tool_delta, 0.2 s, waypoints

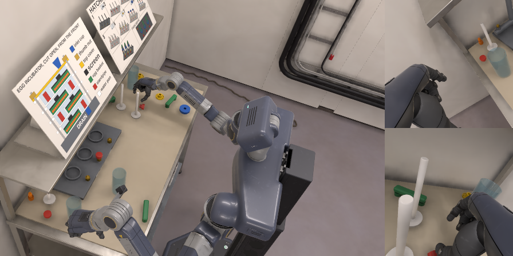R -26 1415 1412, -34 94 -10, -69 -18 70, 27, tips 15 17 124, 15 76 125, 6 43 74, -10 40 66, -21 39 59. L -141 1222 585, 0 100 0, 96 0 -28, 72, tips 15 12 123, 15 -106 124, 7 -44 75, -10 -40 66, -21 -39 60. Base. Camera 2344, 13 75 65, 99 -17 0

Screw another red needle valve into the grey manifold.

R499492497495505517501t500500500i501500500m500500500r500500500l501500499 L500500500500500500501t500500500i500500500m500500500r500500500l500501500 B500500500
